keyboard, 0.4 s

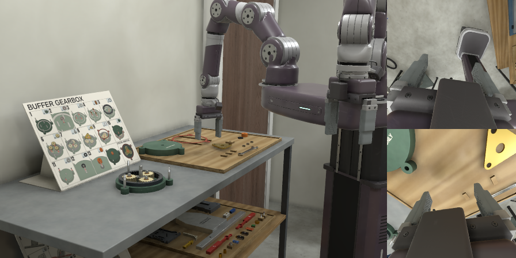R 65 395 1795, 0 100 -1, 83 1 55, 90. L 343 209 985, 0 100 0, -42 0 91, 94. Base. Camera 483, 0 20 98, 100 -1 0

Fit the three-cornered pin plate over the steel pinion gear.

R> d49 f8 w79 e2
